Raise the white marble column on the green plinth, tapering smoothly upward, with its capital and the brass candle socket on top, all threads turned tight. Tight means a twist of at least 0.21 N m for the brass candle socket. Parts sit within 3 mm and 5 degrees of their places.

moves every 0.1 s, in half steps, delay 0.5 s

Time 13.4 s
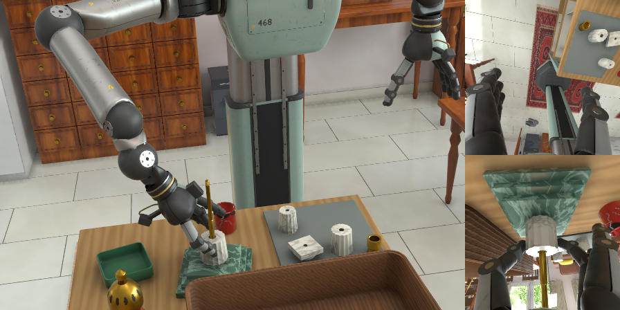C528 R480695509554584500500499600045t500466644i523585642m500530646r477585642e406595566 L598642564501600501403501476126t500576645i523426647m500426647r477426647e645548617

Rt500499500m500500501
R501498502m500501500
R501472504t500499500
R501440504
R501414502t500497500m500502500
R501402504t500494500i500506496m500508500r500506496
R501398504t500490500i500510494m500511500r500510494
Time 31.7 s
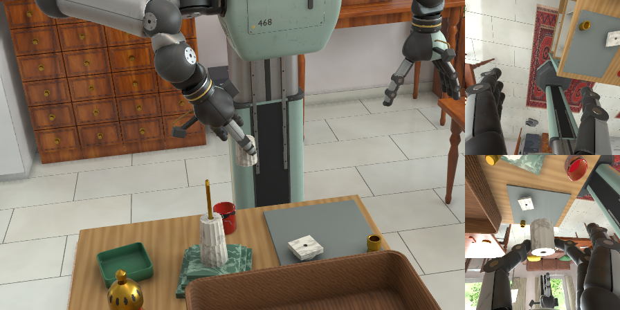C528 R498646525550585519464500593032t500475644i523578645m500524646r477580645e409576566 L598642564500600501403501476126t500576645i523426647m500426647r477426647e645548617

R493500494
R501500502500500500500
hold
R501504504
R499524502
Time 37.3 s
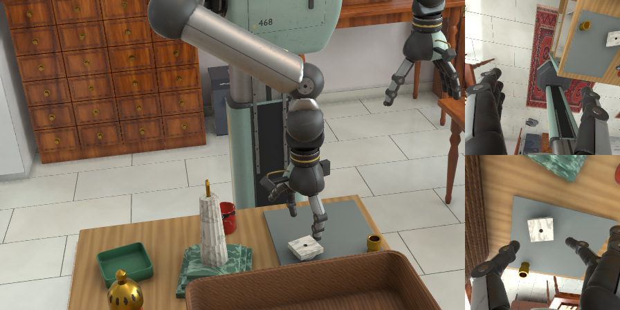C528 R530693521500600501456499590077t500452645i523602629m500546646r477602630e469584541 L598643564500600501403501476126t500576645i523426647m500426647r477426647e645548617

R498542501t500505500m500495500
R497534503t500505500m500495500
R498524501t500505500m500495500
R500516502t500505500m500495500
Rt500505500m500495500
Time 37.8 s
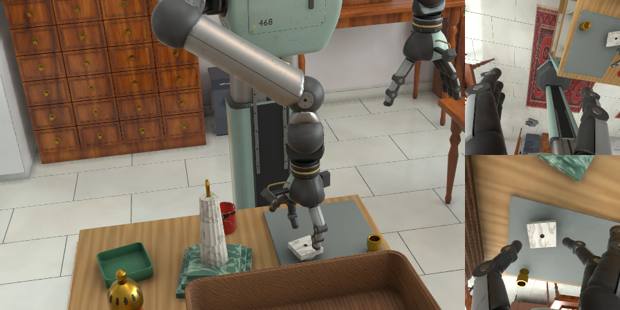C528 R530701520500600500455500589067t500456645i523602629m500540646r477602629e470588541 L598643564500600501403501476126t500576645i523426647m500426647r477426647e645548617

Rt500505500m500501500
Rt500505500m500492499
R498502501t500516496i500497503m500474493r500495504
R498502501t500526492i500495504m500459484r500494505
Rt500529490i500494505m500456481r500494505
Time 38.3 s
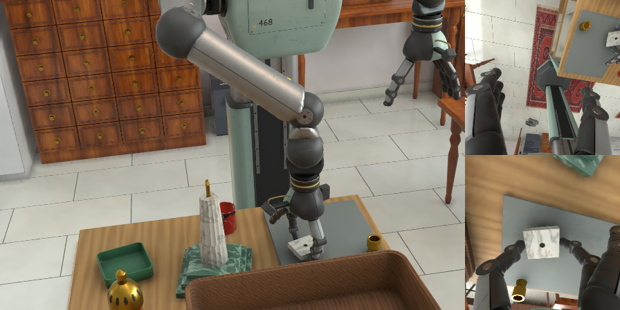C528 R530708520500600500455500589054t500463645i523602629m500534646r477602629e472593540 L598643564500600501403501476126t500576645i523426647m500426647r477426647e645548617

Rt500531490i500494505m500455481r500494505
Rt500530490i500494505r500494505
R498496501i500493505r500493505
R498472501i500493504r500493504
R498442501501498498500i500493504r500496503
R492416500501490498500i500493504r500495503e480436505
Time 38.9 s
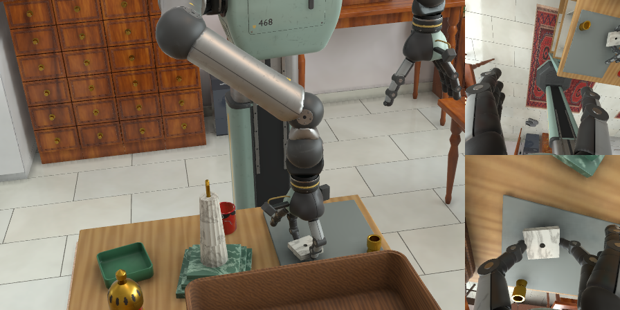C528 R530708520500600500455500589049t500466644i523597634m500533646r477597634e472593540 L598643564500600501403501476126t500576645i523426647m500426647r477426647e645548617

R481408501500480500500i500493504r500495503e479426509
R471406499500470500500i500493504r500498501
R462410496500464500500i500494503r500498501
R450416495500462500500
R444418494502460501500
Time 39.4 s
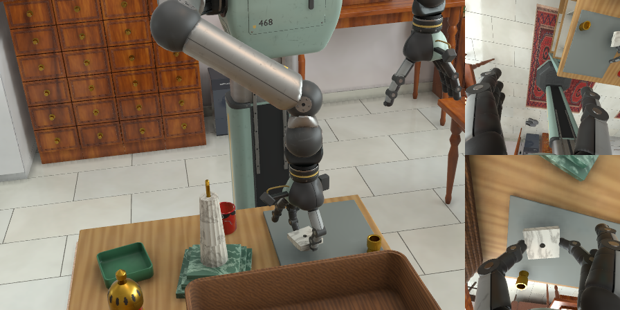C528 R530699520501600500454500589049t500466644i523587640m500532646r477589640e470589540 L598643564500600501403501476126t500576645i523426647m500426647r477426647e645548617

R440420493502460501500
R439422495500460500500i500499500r500498501
R439422495500460500500e454444536
R439424495500462500500e459446537
R437424494500462500500
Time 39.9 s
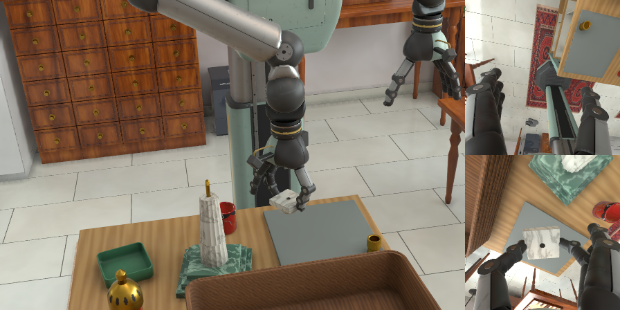C528 R520675519501600500429501570049t500466644i523579645m500532646r477584643e459571544 L598643564500600501403500476126t500576645i523426647m500426647r477426647e645548617

R434428493502460500500
R428438492502460501500
R424450491500462500500
R428472492500468500500
R437490494499474502500
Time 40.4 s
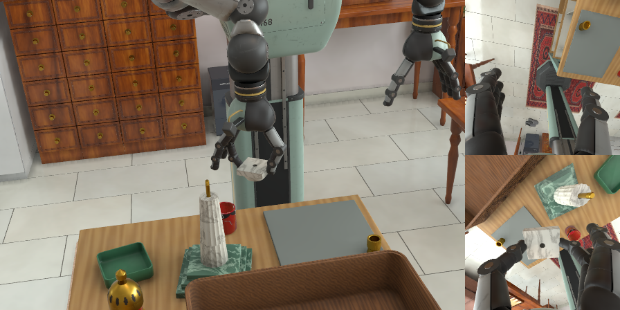C528 R503653516501600500408501539049t500466644i523578645m500532646r477582643e444556553 L598642564500600501403501476126t500576645i523426647m500426647r477426647e645548617

R466498497499486502500
hold
R501500502
hold
hold
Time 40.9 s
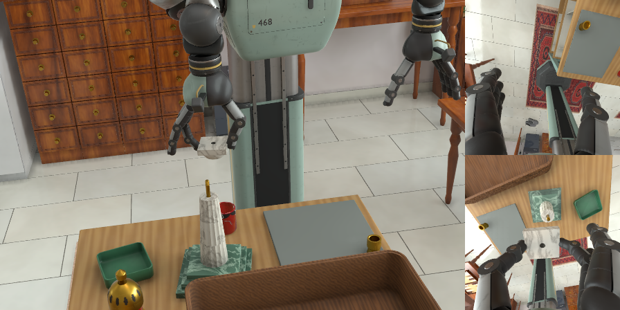C528 R483640514501600500400501506049t500466644i523578645m500532646r477582644e431549563 L598642564500600501403501476126t500576645i523426647m500426647r477426647e645548617

hold
R500512494e514496495
R500524485
R501530482
R502530484e509522480
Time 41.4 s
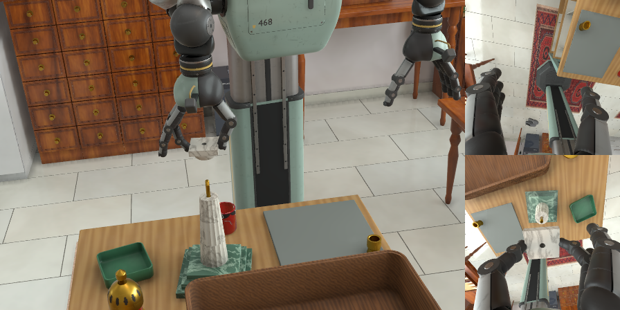C528 R481640513500600500400500502049t500466644i523578645m500532646r477582644e429549565 L598643564500600501403501476126t500576645i523426647m500426647r477426647e645548617

R500530492498500501500e503528480
R498532499e500524485
R499528504
R501522504
R501512504
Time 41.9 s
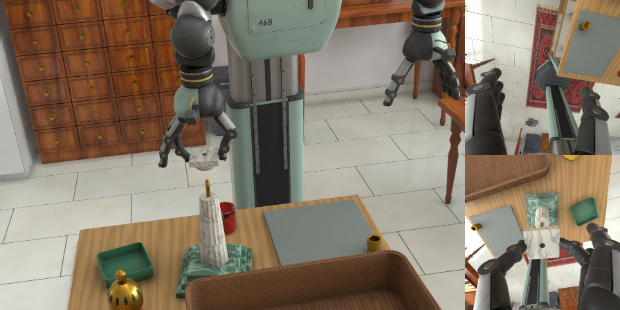C528 R481645510500600500400500502049t500466644i523578645m500532646r477582644e431550563 L598643564500600501403501476126t500576645i523426647m500426647r477426647e645548617

hold
hold
R499500502
R499504502
R499520502
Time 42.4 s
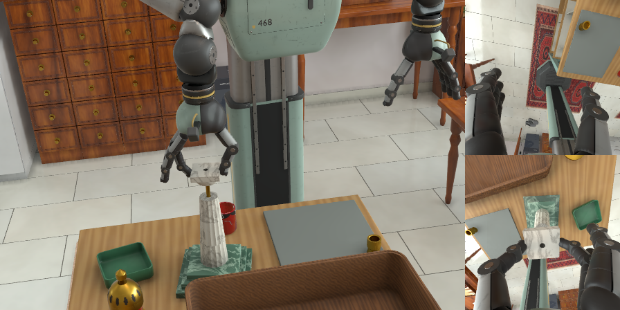C528 R481652509499600500400499502049t500466644i523578645m500532646r477582644e430556559 L598642564500600501403501476126t500576645i523426647m500426647r477426647e645548617

R501534502e502524486
R501538502e498532485
R499534502501498498500e499526487
R499520502
R499504502500500500500
hold
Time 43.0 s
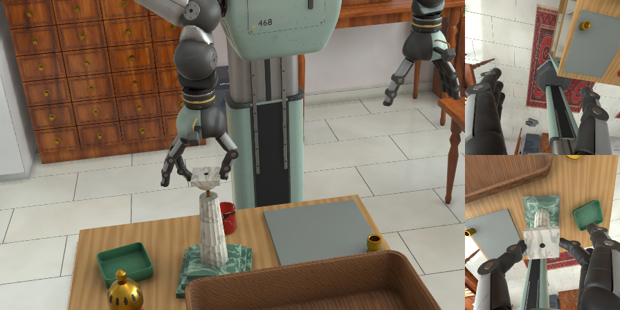C528 R481655509499600500400499502049t500466644i523578645m500532646r477582644e430558559 L598642564500600501403501476126t500576645i523426647m500426647r477426647e645548617

hold
Rt500523494m500465488r500499500
Rt500508499m500487498
R499500504t500499500m500500501r500501500
R499494504m500501500r500501500
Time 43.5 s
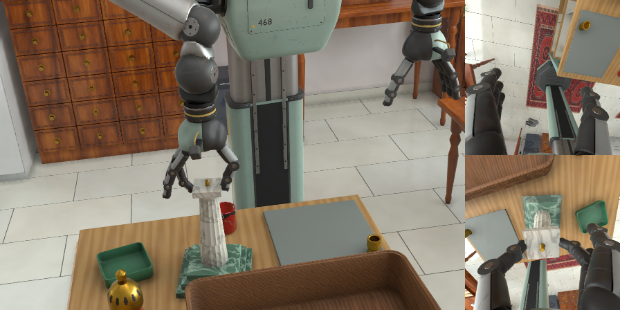C528 R481660509500600500400500501049t500466644i523578645m500532646r477582644e429563556 L598642564500600501403501476126t500576645i523426647m500426647r477426647e645548617

R501468502t500499500
R510438503m500500499
R537428508500498500500t500497500i500505498m500502500r500503498
R567436513500496500500t500494500i500514492m500507500r500510494
R592464513500496500500t500492500i500517491m500508500r500511493
R604498514500496500500i500516490r500511493
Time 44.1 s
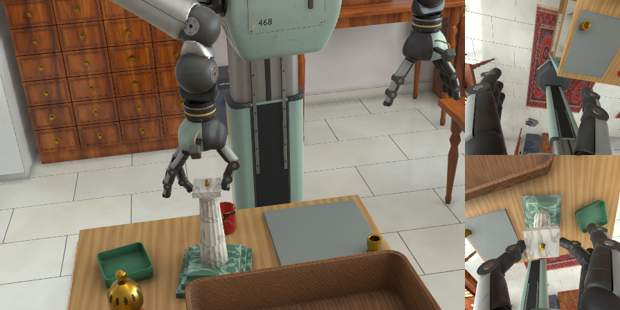C528 R481660509500600500400500501053t500464645i523578645m500535647r477583643e429563556 L598643564500600501403501476126t500576645i523426647m500426647r477426647e645548617

R604526514500494500500i500511492r500507494
R601540516i500506495r500507494e584508472
R593552516500496500500r500504496
R587560514500494500500r500505496
R587568514499494498500i500504496
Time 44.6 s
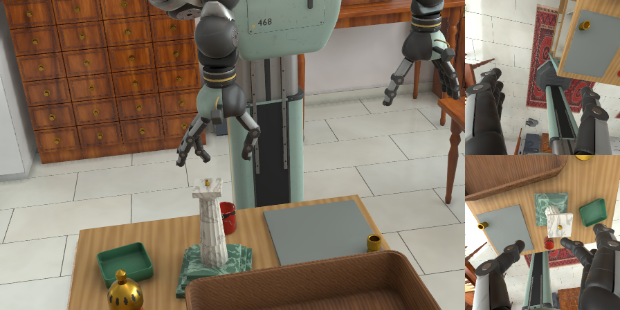C528 R494644511500600500400500499062t500460645i523589639m500539646r477590639e437555556 L598642564501600501403501476126t500576645i523426647m500426647r477426647e645548617

R583570513499496498500
R581570513498496500500r500504497
R583570513498496499500r500504496
R583568513501494498500i500502498
R583570513500494498500
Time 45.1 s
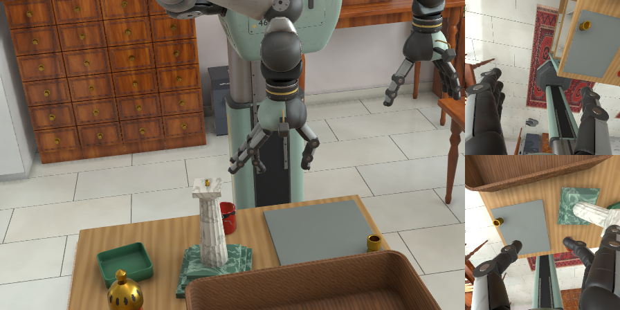C528 R521656514499600501400499494069t500456645i523600632m500542646r477595635e460560548 L598643564500600501403501476126t500576645i523426647m500426647r477426647e645548617

R583570513498496499500
R579568512498496499500
R571560512499496498500i500503498
R553546510
R528526505498498500500i500504496
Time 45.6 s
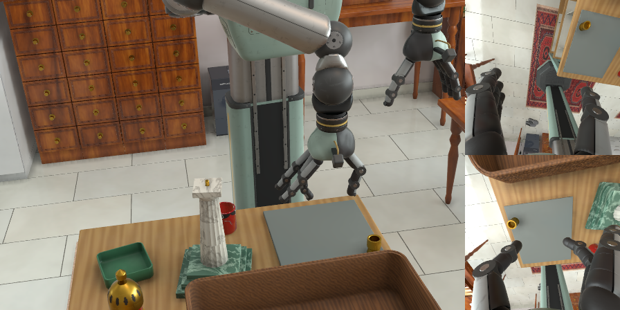C528 R545675517500600501401500490069t500456645i523599633m500542646r477601631e482572544 L598643564500600501403501476126t500576645i523426647m500426647r477426647e645548617

Ri500503497
R498500501
hold
hold
hold
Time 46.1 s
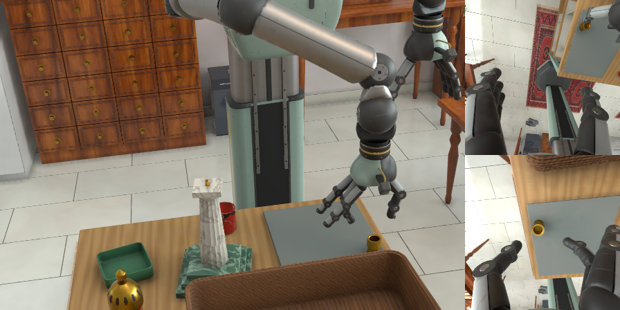C528 R566691520500600500401500486069t500456645i523599632m500542646r477602629e504587548 L598643564500600501403500476126t500576645i523426647m500426647r477426647e645548617

R498510501t500504500m500496500
R498520501t500505500m500495500
R498526501t500505500
R498526499t500505500m500495500
R498526499t500505500m500495500
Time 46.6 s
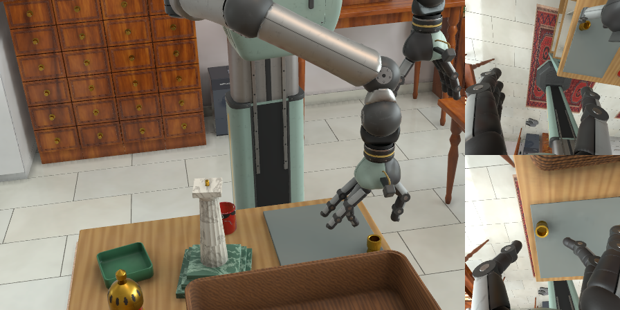C528 R567692520500600500401500486069t500456645i523602629m500542646r477602629e505587549 L598643564500600501403501476126t500576645i523426647m500426647r477426647e645548617

R498526501t500505500m500495500
R498524501t500505500m500495500
R498522501t500505500m500495500
R498522501t500505500m500496500
R498520501t500505500m500495500e504524501
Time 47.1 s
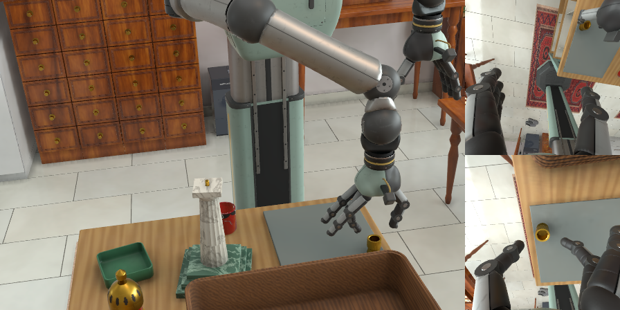C528 R567697520500600500401500486060t500460645i523602629m500537646r477602629e506591549 L598643564500600501403500476126t500576645i523426647m500426647r477426647e645548617

R498514501t500505500m500496500
R496512501t500505500m500496500
R498508501t500505500m500496500
R497508503t500505500m500496500
Rt500505500m500496500
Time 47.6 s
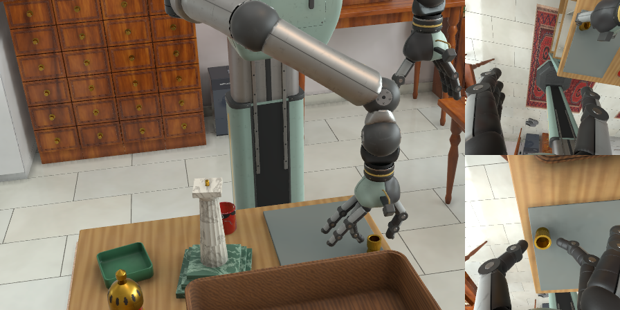C528 R567704520500600500401500486046t500467645i523602629m500531646r477602629e508595550 L598643564500600501403501476126t500576645i523426647m500426647r477426647e645548617

R498502501t500505500m500496500
Rt500505500m500496500
Rt500505500m500496500
Rt500504499m500493498
Rt500515494i500496504m500477490r500497503
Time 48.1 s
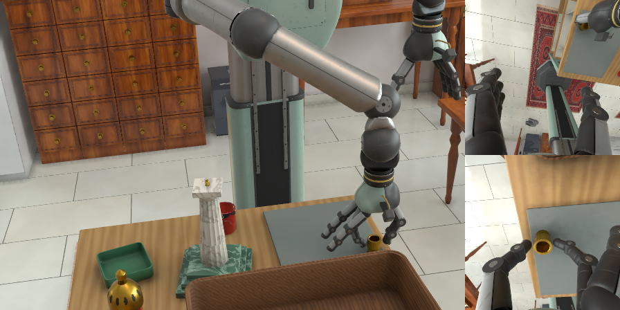C528 R567706520500600500401500486034t500473645i523602629m500525646r477602629e508599550 L598643564500600501403501476126t500576645i523426647m500426647r477426647e645548617

Rt500524488i500494505m500463480r500494505
Rt500527486i500494505m500460477r500494505
Rt500527487i500494505r500494505
Ri500494505m500460478r500494505
Ri500493505r500493505
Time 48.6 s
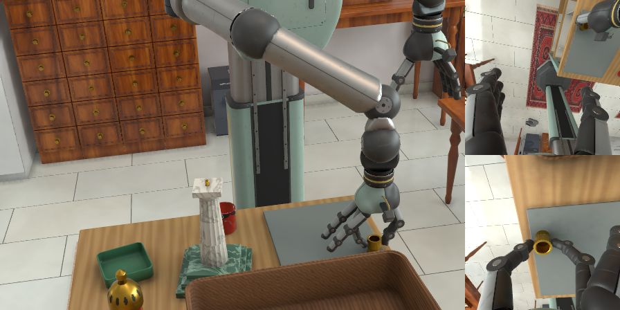C528 R567707520500600500401500486026t500478645i523602629m500521646r477602629e508599550 L598643564500600501403500476126t500576645i523426647m500426647r477426647e645548617

R496500501m500460477r500493505
Rr500493504
Ri500496503r500494504
Ri500495503r500495503
Ri500496502r500495502
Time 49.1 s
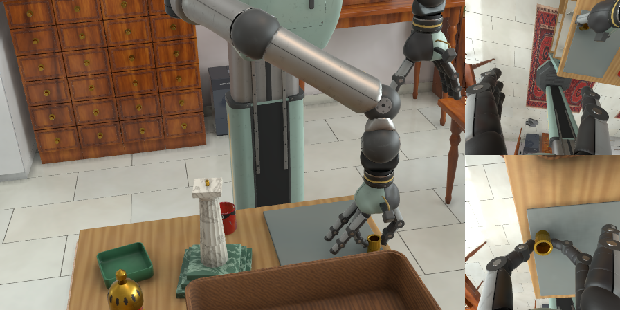C528 R567707520500600500401500486022t500480644i523594637m500520646r477594636e508599550 L598643564500600501403501476126t500576645i523426647m500426647r477426647e645548617

R497482503i500499500r500498501
R497452503i500499500r500498501
R490424499500498500500i500497502r500496502
R475408500501494498500i500495502r500497501
R457408497500490498500
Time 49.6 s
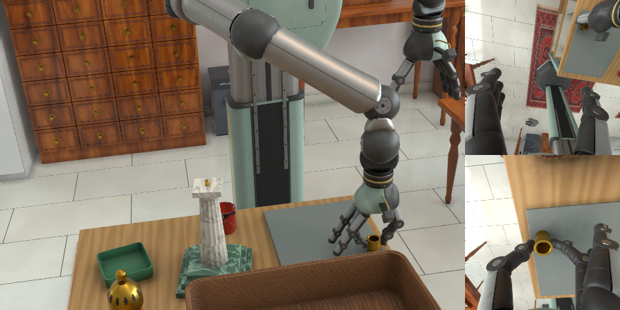C528 R567707520500600500401500486022t500480644i523586642m500520645r477585642e508599550 L598643564500600501403501476126t500576645i523426647m500426647r477426647e645548617

R439416497500488500500i500498501r500498501
R427426496502486501500i500497501
R417436495502484501500
R413442494502484501500
R413442494500486500500
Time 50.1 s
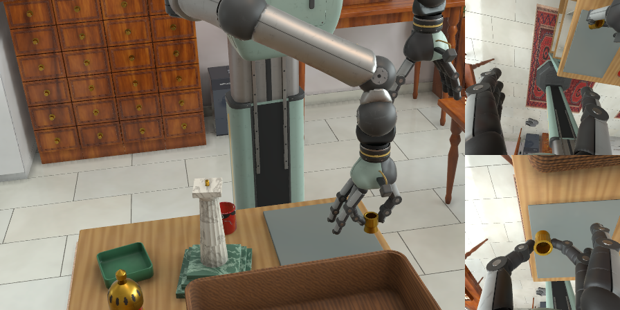C528 R564689520501600499402501483022t500480644i523581644m500520645r477580644e502588547 L598643564500600501403500476126t500576645i523426647m500426647r477426647e645548617

R411442493500486500500
R411442493502484501500
R413444494502484501500
R413444494499486502500
R413446494499486502500
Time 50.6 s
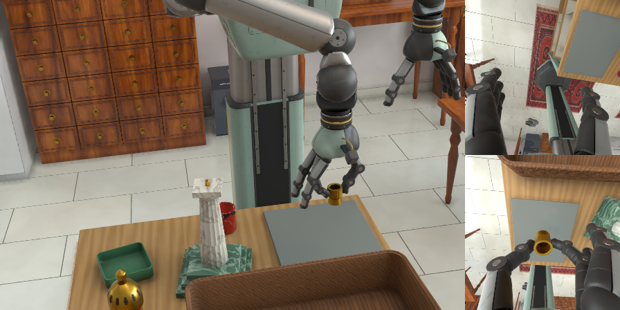C528 R543670518501600500405501469022t500480644i523577645m500520645r477578645e480572544 L598643564500600501403500476126t500576645i523426647m500426647r477426647e645548617

R413448494502486501500e436462531
R407452492502486501500e435466535
R404460494500486500500e436476533
R403470493500486500500e438484532
R401480493502486501500
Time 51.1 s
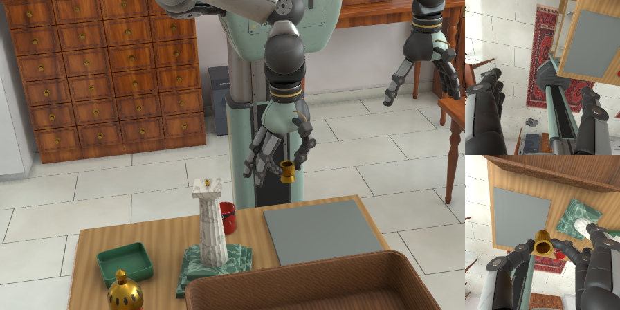C528 R519654515501600499410500456022t500480644i523577645m500520645r477578645e457560548 L598643564500600501403500476126t500576645i523426647m500426647r477426647e645548617

R407490492500486500500
R421496494500488502500
R445500498499492502500
R477500500
hold
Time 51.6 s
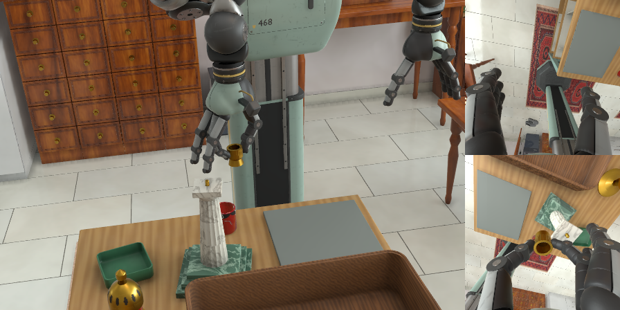C528 R493643513501600500417501444022t500480644i523577645m500520645r477578645e437553557 L598642564500600501403501476126t500576645i523426647m500426647r477426647e645548617

hold
hold
hold
hold
R501502502
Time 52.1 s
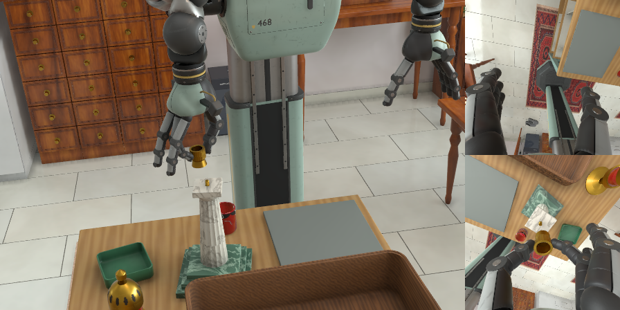C528 R478642511501600500422501438022t500480644i523577645m500520645r477578645e426554563 L598642564500600501403501476126t500576645i523426647m500426647r477426647e645548617

hold
hold
hold
R506506500501500502500
R512512495501500504500
R515514491500500506500
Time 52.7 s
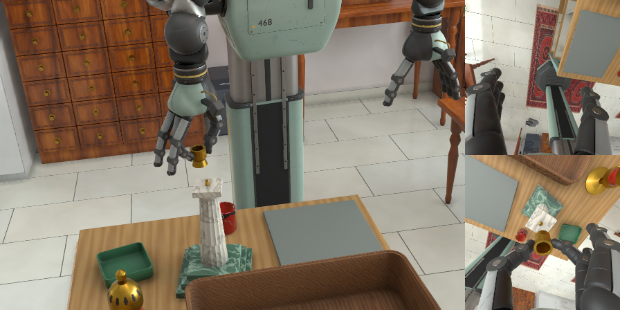C528 R478642511500600500421500438022t500480644i523577645m500520645r477578645e426554563 L598642564500600501403501476126t500576645i523426647m500426647r477426647e645548617

R514516493
R509522498499500502500
R501528502
R499526502
R498520501
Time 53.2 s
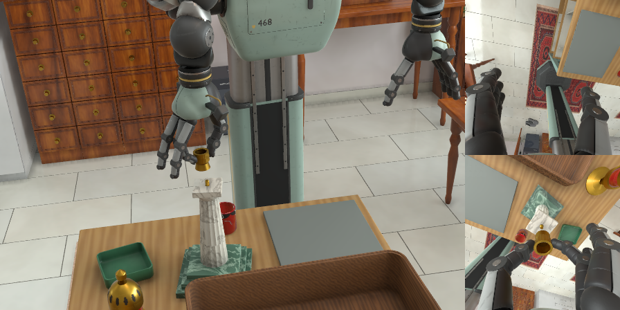C528 R480644510498600501421499438022t500480644i523577645m500520645r477578645e429554561 L598642564501600501403501476126t500576645i523426647m500426647r477426647e645548617

R499514502
R501510502
R501506504
hold
hold
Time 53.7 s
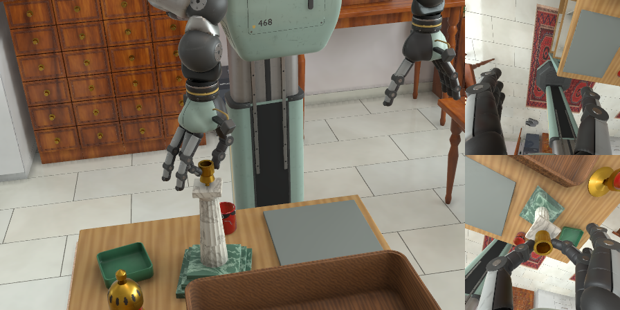C528 R481650509496600501422498438022t500480644i523577645m500520645r477578645e432556558 L598642564500600501403501476126t500576645i523426647m500426647r477426647e645548617

R500504502500520500500
R500504502500542500500
R500504502500570500500e505506495
R499504502499594502500
R499504502499604502500
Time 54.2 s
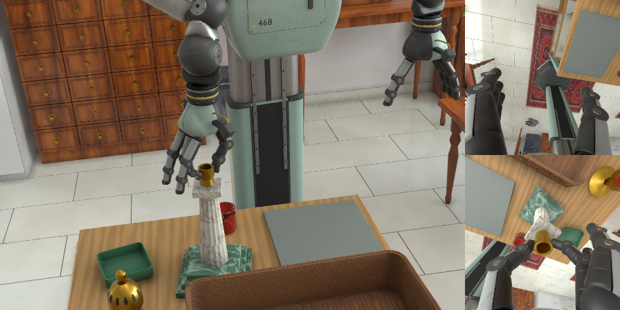C528 R481652509496600501421498438022t500480644i523577645m500520645r477578645e432557558 L598642564500600501403501476126t500576645i523426647m500426647r477426647e645548617

R500504502500604500500
R499504504500606500500e497506497
R499504504500606500500e500498500
R499504504500604500500
R499502504500604500500e492512500
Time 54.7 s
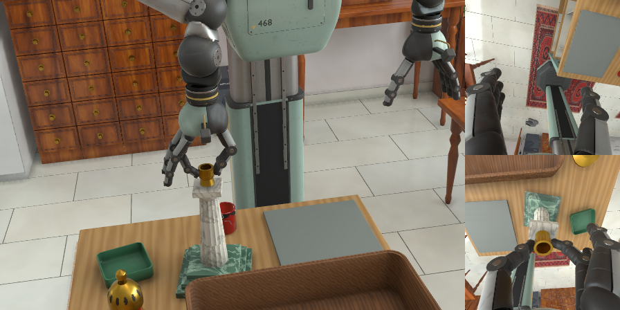C528 R481652509497600502400497492022t500480644i523577645m500520645r477578645e432559557 L598643564500600501403501476126t500576645i523426647m500426647r477426647e645548617

R501504504502606500500e497498503
R501504504502606501500
R501502504500604500500e491506502
R501504504500604500500
R501504504500604500500e495498503
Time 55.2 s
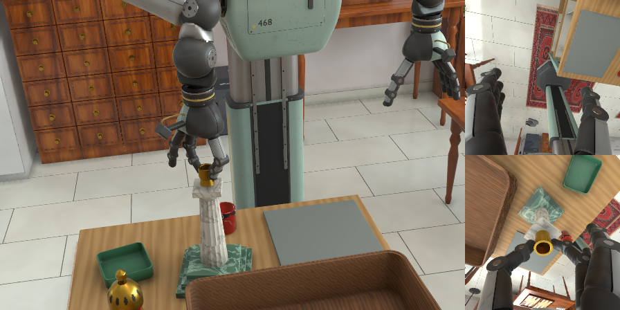C528 R481652508500600503439498579022t500480644i523577645m500520645r477578645e429562557 L598643564500600501403501476126t500576645i523426647m500426647r477426647e645548617

R503502505500604500500
R503504505500606500500e498502501
R503504503500604500500
R503502503500604500500e504492501
R503504503500604500500
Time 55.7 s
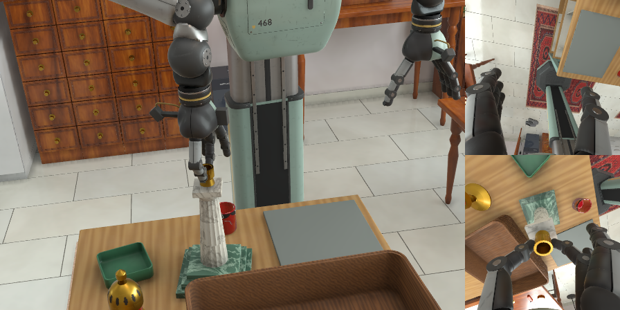C528 R481652509504600502533497594022t500480644i523577645m500520645r477578645e426564558 L598642564500600501403501476126t500576645i523426647m500426647r477426647e645548617

R503504503500604500500e505500497
R503504503500604500500e509492498
R504504501500604500500e513490497
R504502501500604500500
R502502500500604500500e514492495
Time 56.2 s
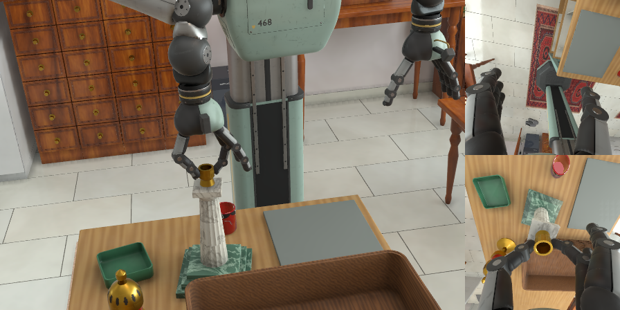C528 R481652509503600498597497524022t500480644i523577645m500520645r477578645e424564559 L598642564501600501403501476126t500576645i523426647m500426647r477426647e645548617

R502504501500604500500e516486496
R502504501500606500500
R502504501500602500500
R502502501500588500500
R500502500499574502500
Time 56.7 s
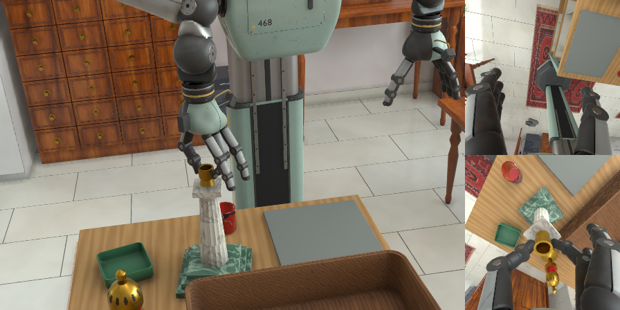C528 R481652509500600496574497433022t500480644i523577645m500520645r477578645e425564558 L598642564500600501403501476126t500576645i523426647m500426647r477426647e645548617

R500502500499566502500e505524487
R498502499500540500500
R498502499501514498500
hold
hold
